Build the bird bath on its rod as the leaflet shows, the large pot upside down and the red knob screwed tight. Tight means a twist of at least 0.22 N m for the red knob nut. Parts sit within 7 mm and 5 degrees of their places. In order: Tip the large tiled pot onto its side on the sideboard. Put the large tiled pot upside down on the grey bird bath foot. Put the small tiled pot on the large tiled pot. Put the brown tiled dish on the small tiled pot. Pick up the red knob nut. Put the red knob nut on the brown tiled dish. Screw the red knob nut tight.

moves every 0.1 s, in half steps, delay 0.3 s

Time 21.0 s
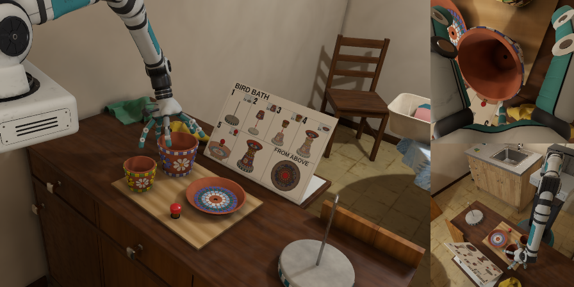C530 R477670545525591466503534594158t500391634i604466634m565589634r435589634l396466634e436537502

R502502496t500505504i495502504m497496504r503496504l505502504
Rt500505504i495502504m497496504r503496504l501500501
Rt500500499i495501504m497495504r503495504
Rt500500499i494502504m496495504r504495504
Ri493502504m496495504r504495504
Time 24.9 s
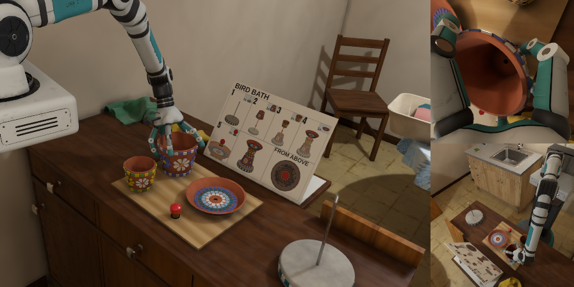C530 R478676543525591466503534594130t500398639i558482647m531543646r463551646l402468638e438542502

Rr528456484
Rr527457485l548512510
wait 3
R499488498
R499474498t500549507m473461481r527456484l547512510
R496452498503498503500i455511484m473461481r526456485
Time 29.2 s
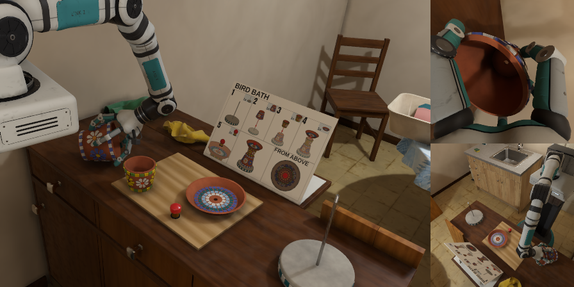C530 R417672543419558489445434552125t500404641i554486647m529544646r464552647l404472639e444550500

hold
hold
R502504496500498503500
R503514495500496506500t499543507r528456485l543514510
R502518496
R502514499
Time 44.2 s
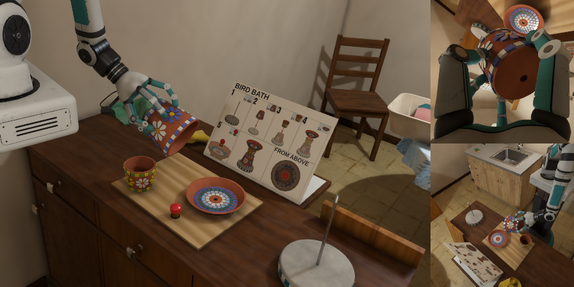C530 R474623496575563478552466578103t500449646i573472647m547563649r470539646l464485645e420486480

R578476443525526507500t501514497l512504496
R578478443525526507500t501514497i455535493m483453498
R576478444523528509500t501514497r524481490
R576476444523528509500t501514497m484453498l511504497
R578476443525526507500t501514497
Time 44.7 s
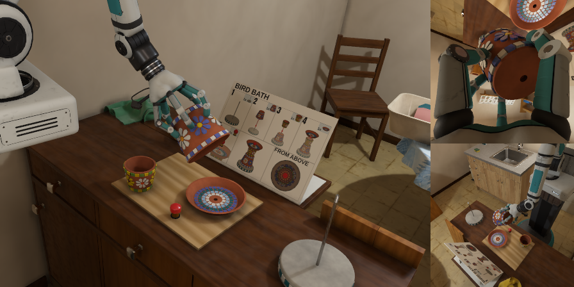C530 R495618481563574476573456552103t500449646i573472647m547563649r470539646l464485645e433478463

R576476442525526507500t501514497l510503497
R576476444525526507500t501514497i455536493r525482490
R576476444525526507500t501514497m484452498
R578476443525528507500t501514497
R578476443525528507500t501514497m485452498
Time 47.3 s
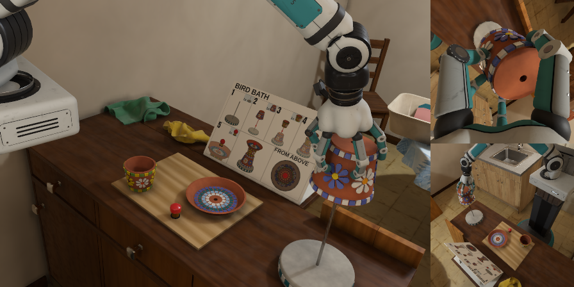C530 R575603425524596516578491439103t500449646i573473647m547563649r471539646l463484646e471492418

Rt501513497
Rt501513497
R496498498t501513497
R496504498t501513497
R497504500t501513497l508502497
Rt501513497
Rt501513497l508502498
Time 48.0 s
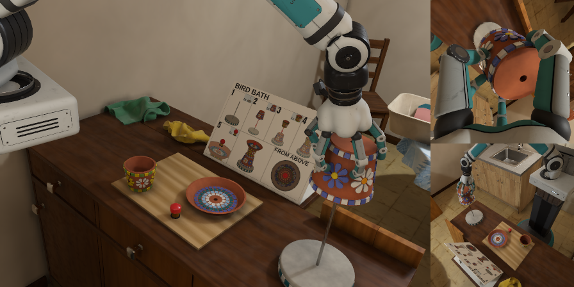C530 R575603425524596516578491438103t500449646i573473647m547563649r471539646l463484646e471492418

R494492500t501513497
Rt501513497
R497502500t501513497
R498518501t501513497
R497538503502500499500t501513497
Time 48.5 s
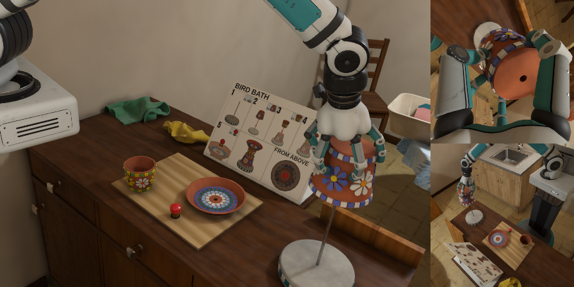C530 R575605425524596516578491438103t500449646i573473647m547563649r471539646l463484646e472493418

R497556505503500497500t501513497
R497568505t501513497
R497574505503500497500t501513497
R495572504t501513497
R494566502t501513497
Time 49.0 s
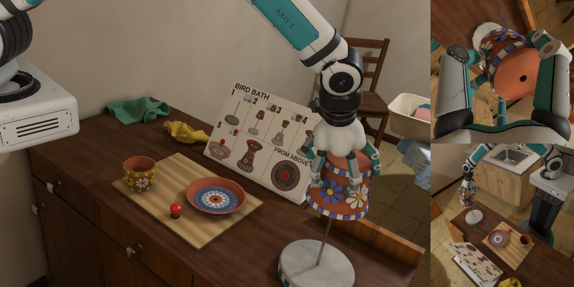C530 R575614426524596516578491438103t500449646i573473647m547563649r471539646l463484646e475497418

R496552501t501513497
R497536500t501513497
R497522500t501513497
R496512501t501513497
R496506501t501513497
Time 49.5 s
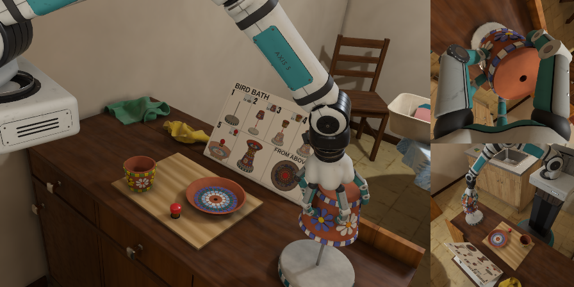C530 R575634427524595517578492438103t500449646i573473647m547563649r471539646l463484646e482507418

R497504500t501513497
R496502498t501513497
Rt501513497
R497494500t501513497
Rt501513497
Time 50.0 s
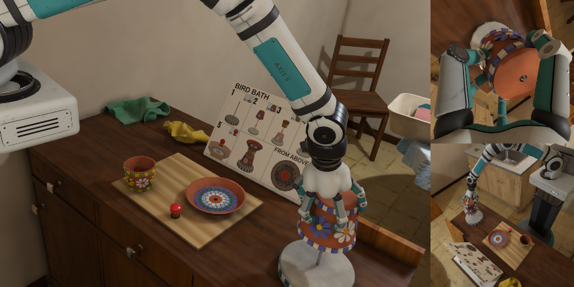C530 R575640427525595517578491438103t500449646i573473647m547563649r471539646l463484646e484511418

Rt501513497
R497500500t501513497
R497516500502500496500t501513497
R497534500t501513497
R497546500t501513497
R500552500t501513497l507502498
R497554500t501513497
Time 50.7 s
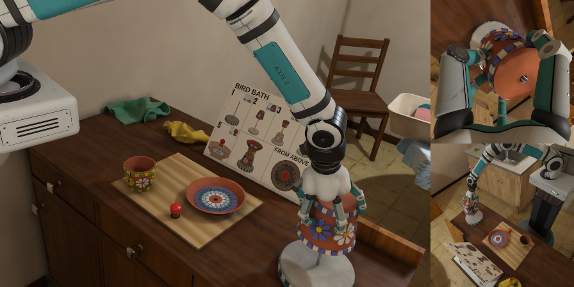C530 R575641427525595518578491438103t500449646i573473647m547563649r471539646l463484646e485512418

R497550500t501513497
R497548500t501513497
R497540500t501513497
R496528501t501513497
R497514500t501513497
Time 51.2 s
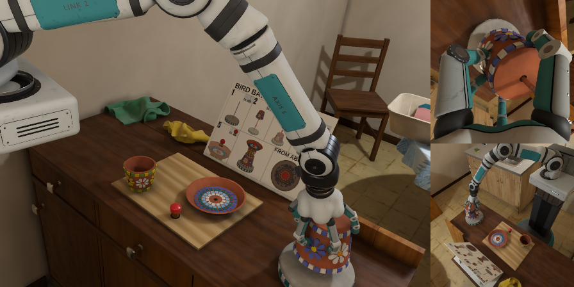C530 R576658427525595518578491438103t500449646i573473647m547563649r471539646l463484646e489524418

R497510500t501513497
R497504500t501513497
Rt501513497r528484490
R497500500t501513497
Rt501513497m486454499
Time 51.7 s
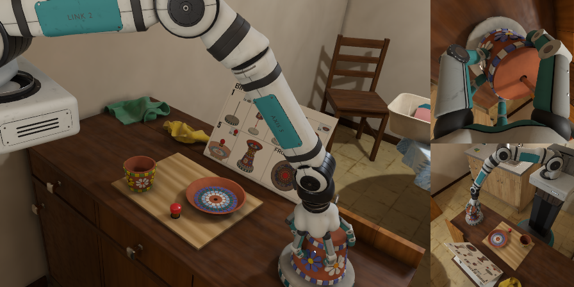C530 R576666427526595518578491438103t500449646i573473647m547563649r471539646l463484646e491531418

Rt501513497
R497500500t501507499i472516501m490478503r512489497l503501500
R498496501t500499500i500500501m499500500r500499500l500500501
R498494501i501500500m500500501r500501500l499500500
Rm501500500
R498488501t500499500i500501500r501501500l499500500
R498476501i501501500m500499501r500501500l499499500
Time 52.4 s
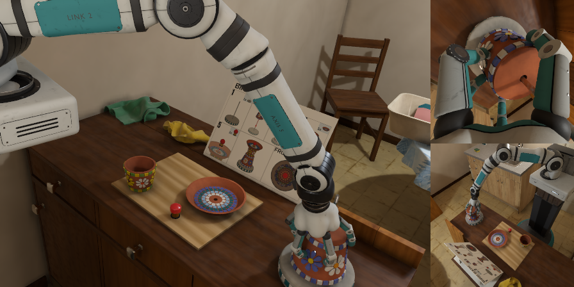C530 R576666427526595517578490438104t500448646i573471647m547564649r470539646l462484646e491531418

R497456500t500495500i504500500m503503499r497504500l495498500
R497434500t500488500i509499500m507510496r493510500l487498500
R497414500t500483500i511499498m509513492r490515500l481497500
R497398500t500484500i511499496m509514491r490515500l478496500
R497390500i507500497m506509494l480495500
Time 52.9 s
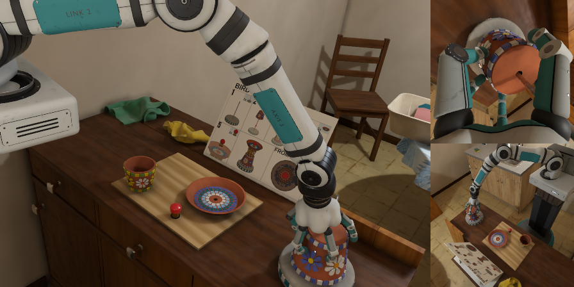C530 R576661427526595518578490438109t500446646i576472647m549566649r469541646l461483646e490527418

R497388500i503500499m503504497l486496500
R497390500i500501501m500501500
R497390500i498501501m499499501r499501500
R497390500i497501502m498498502
R496390498i497501502
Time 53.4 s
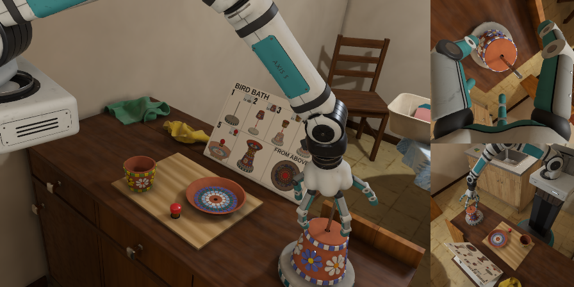C530 R576635427527595518578490438148t500426647i590471644m559581640r457559647l433478646e482508418

R491390502498498501500i497501502m498498502
R485390507498494501500i497501501m498498502
R473400518497488500500i497501500m498497502
R455416531496482501500i497501500
R436440542496474501500i498501500m498497502
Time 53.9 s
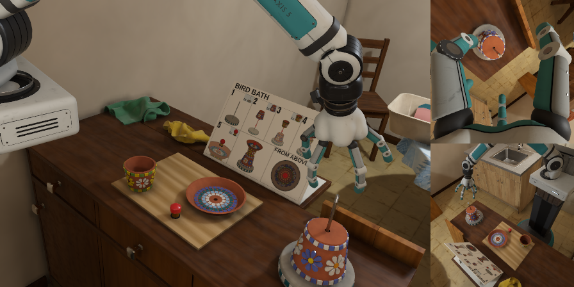C530 R575605427526595518578490438148t500426647i587472646m557579642r457559647l430477646e472492418

R423468551493468501500i498501500
R417492556493464501500i498501500m498497502
R414506559493464501500i497501500
R412512558493464501500m498497501
R412512558493464501500i498501500
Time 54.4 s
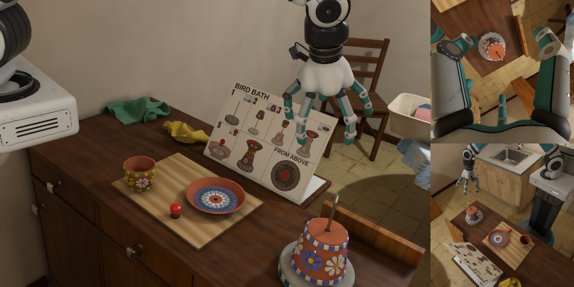C530 R562586436523596518588488455145t500426647i582474647m555576645r457559647l430477646e457479422

R412510558493464501500i498501500m498497501
R412512558494462502500i497501500
R414512556494462502500m498498500
R414512556493464501500i497500500m498497500
R412512558493464501500i497500500
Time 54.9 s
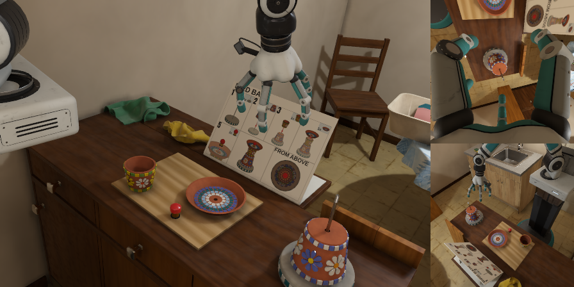C530 R541589451517597518598486485142t500426647i579475647m552572646r457559647l430477646e445472427

R412512558493464501500i497501500m499498500
R414512556493464501500m499498500
R414512556493462501500i498501500m498498500
R415512558494462502500i497501500m498498500
R414512556493464504500m498498500
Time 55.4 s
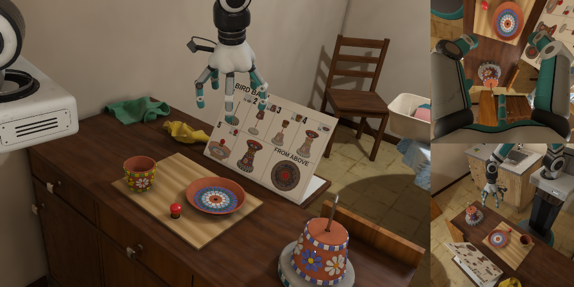C530 R517593467511598516597486520139t500426647i574476647m550568647r457559647l430477646e435468431

R414512556493464501500m499498500
R415512558493464501500m499498500
R414512556494464502500m499498500
R414512556494464502500m498498500
R414514556493464501500m498498500
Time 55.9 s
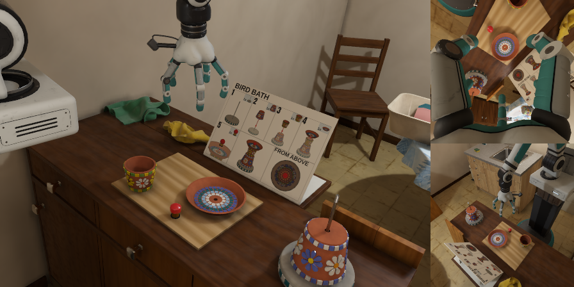C530 R494597483505599511584490553136t500426647i571477647m547565647r456559647l430477646e427466436

R414518556493464501500m498497500
R420530554494464502500
R428550549494468502500
R442574537497476503500
R460590524498482501500
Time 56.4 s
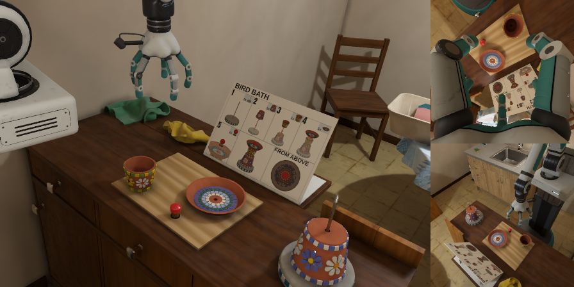C530 R468601501502600504558496581133t500426647i570477647m544562647r456559647l430477646e422466443

R479600513500490500500
R491604505501496502500
R497606500
R500606497
R500604497
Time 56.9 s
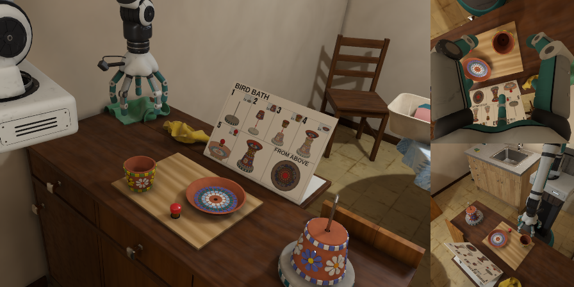C530 R454622511501600500540500592132t500426647i570477647m544560647r456559647l430477646e427475461

R499600496
R499586496
R500566497
R500544497
R500524497
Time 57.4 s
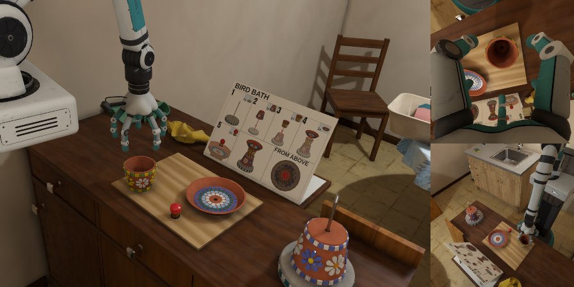C530 R454651511500600500539500592132t500426647i570477647m544560647r456559647l430477646e437493480

R500510497
R500502497
hold
hold
hold
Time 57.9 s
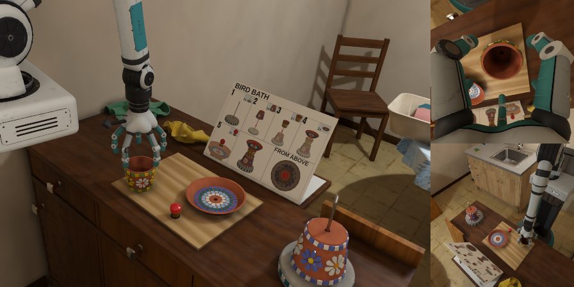C530 R454663511500600500539500592132t500426647i570477647m544560647r456559647l430477646e440502486

hold
R503498495
hold
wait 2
R500514497t500503500i498501500m498498500r502497500l504502500
R500532497t500504500i496501500m498497500r503496500l505502500
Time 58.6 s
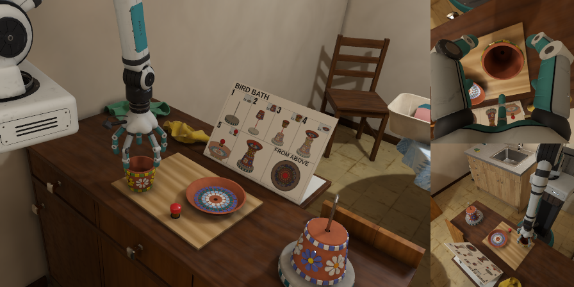C530 R455663511500600500539500592132t500426647i570477647m544560647r456559647l430477646e441503486

R500546497t500504500m498497500r503496500l505502500
R500550497t500503500i496501500m498497500r503496500l505502500
R500542497500500500500t500502500i496501500m498497500r503496500l505502500
R499530496t500502500i496501500m497497500r503496500l505502500
R500516497t500503500i496501500m497496500r503496500l505502500
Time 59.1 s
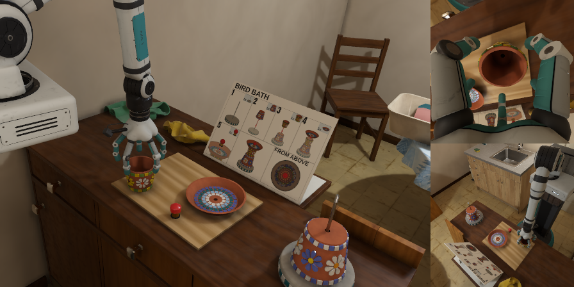C530 R455671511500600500539500592124t500430647i567478647m542558647r459556647l435479646e442508489

Rt500503500i496502500r503496500l505502500
R500498497t500504500i496502500m498496500r503496500l505502500
Rt500504500i496502500m498496500r503496500l505501500
Rt500504500i496501500m497496500r503496500l505501500
Rt500504500i496501500m497496500r503496500l505501500
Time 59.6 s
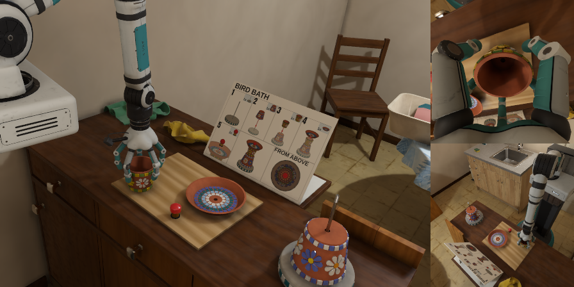C530 R455677511500600500539500592113t500434647i561480647m538553647r463550647l442482646e444515492

Rt500503500i495501500m497496500r503496500l505502500
Rt500504500i495501500m497496500r503496500l505502500
Rt500505500i495501500m497496500r503496500l500500501
Rt500505500i501500500m500500499r500501500l499500500
Rt500505500i501500500m500501500r500501500
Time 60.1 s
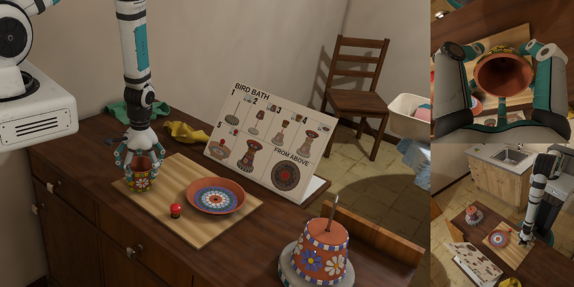C530 R455677511500600500539500592101t500439646i556482647m535548647r467545647l448483646e444515491

Rt500501500i500501500m499500500r501500500l501500500
Rt500512499i482506498m488484498r512484497l518505497
Rt500524495i465511491m478470491r522470489l534511490
Rt500533490i454515483m472461483r528461481l544514482
Rl543514482
Ri456514483
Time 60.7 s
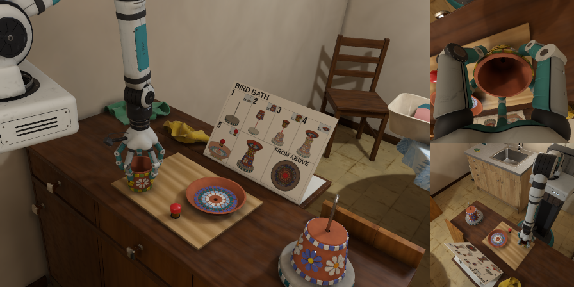C530 R455677511500600500539500592095t500445647i555483647m533546647r468544647l449483647e444515491

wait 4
R500494497
hold
hold
hold
R511490491
R525484483
R542474472500504500500
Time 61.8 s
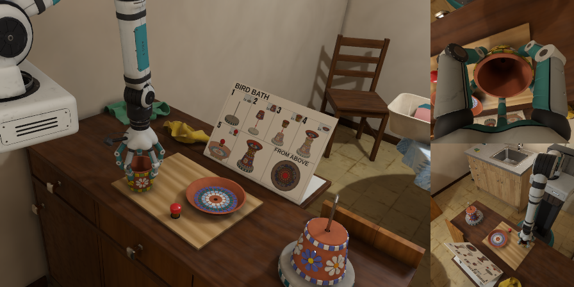C530 R455677511500600500539500592091t500447646i553483647m533545646r469542646l450484646e444515491

R555462463500506500500
R567454455500506500500
R576450450499508498500m472463483
R580448446499508498500
R583448446500508500500
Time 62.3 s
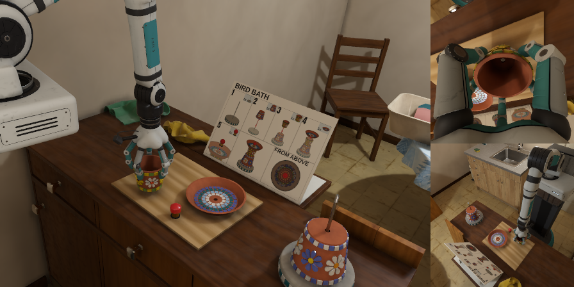C530 R465671505500600500542500591091t500447646i553483647m533545646r469542646l450484646e449510486

R583448446500508500500
R582448448500508500500
R582448448499508498500
R582450448499508498500
R582450448500506500500
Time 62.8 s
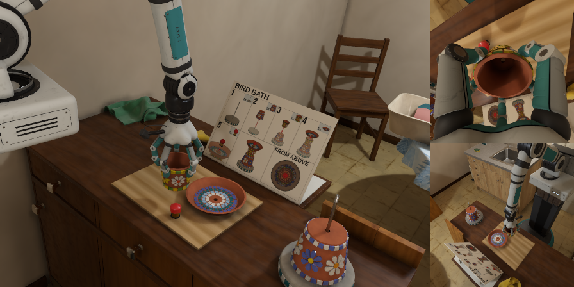C530 R485659492500600500548500588091t500447646i553484646m532545646r469542646l450484646e459500469

R582448448500506500500
R582448448500508497500
R582450448499508498500
R582450448500508500500
R582448448500508500500
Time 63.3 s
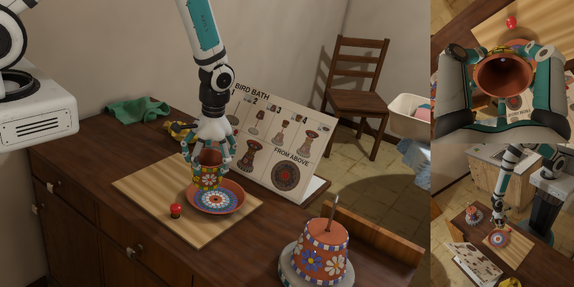C530 R509644476500600500554500584091t500447646i553484646m532545646r469542646l450484646e464494454

R579448447499508498500
R580448449499508498500i456512484r529463482l542515483
R580448449500508500500
R580450446500508500500
R580450446500508497500
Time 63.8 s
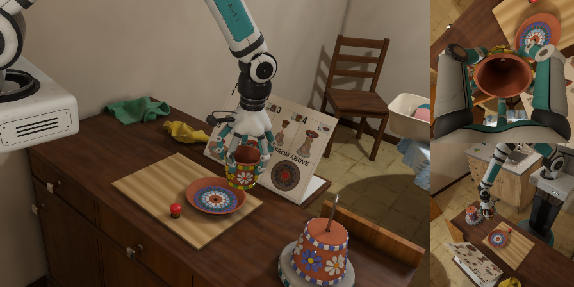C530 R532631462500600500560500580091t500447646i553484646m532545646r469542646l450484646e468492442

R580448449500508497500
R580448449500506500500
R580450449500508500500
R580448449499508498500
R577448449499508498500
